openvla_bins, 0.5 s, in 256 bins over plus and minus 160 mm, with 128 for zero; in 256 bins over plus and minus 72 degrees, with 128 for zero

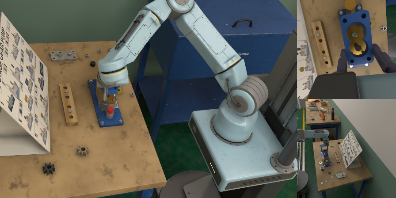R -166 -46 1384, -29 25 92, 94 -8 32, 55. Camera 1071, 17 -70 -69

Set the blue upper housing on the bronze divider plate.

123 145 146 128 128 128 161
